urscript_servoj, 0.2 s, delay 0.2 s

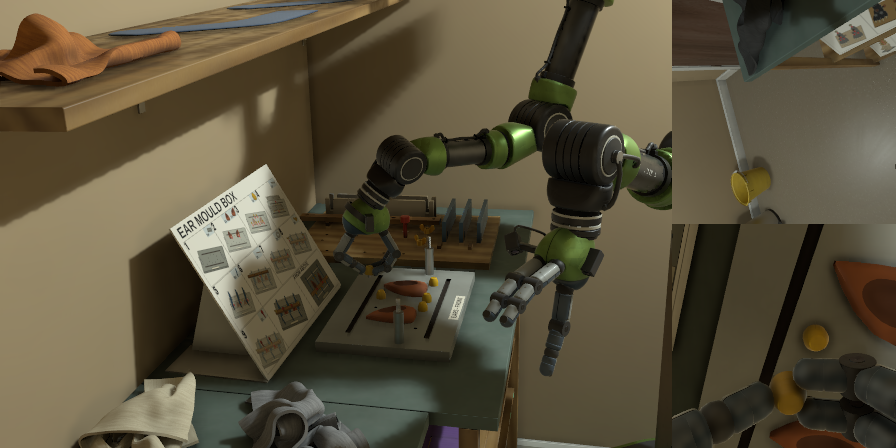R joints -10 17 77 -17 -58 -154, 636 -147 77, 0 -1 -100, -98 20 0, 10, tips 0 -13 128, 12 13 131, -12 14 131. L joints 25 29 82 0 -105 0, 683 498 234, 66 30 -69, -63 -29 -72, 126, tips 0 75 145, 12 -74 147, -12 -74 147. Torso joints 718. Base. Camera 1176 1286 690, -30 -90 -31, -94 33 -5
servoj([-0.1808, 0.3034, 1.3424, -0.2973, -1.0036, -2.6803]) # right
rq_move(235) # right
set_thumb([0.000, -0.013, 0.128]) # right
set_index([0.012, 0.013, 0.131]) # right
set_middle([-0.012, 0.014, 0.131]) # right
servoj([0.4307, 0.5067, 1.4389, 0.0003, -1.8335, 0.0037]) # left
rq_move(0) # left
set_thumb([0.000, 0.075, 0.145]) # left
set_index([0.012, -0.074, 0.147]) # left
set_middle([-0.012, -0.074, 0.147]) # left
set_torso([0.718])
set_base([0.000, 0.000, 0.0000])

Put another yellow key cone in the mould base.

servoj([-0.2319, 0.3332, 1.1799, -0.2703, -0.8558, -2.7129]) # right
rq_move(255) # right
set_thumb([0.000, -0.010, 0.126]) # right
set_index([0.012, 0.008, 0.128]) # right
set_middle([-0.012, 0.009, 0.128]) # right
servoj([0.4309, 0.5060, 1.4402, 0.0007, -1.8340, 0.0034]) # left
set_base([0.000, 0.000, -0.0001])
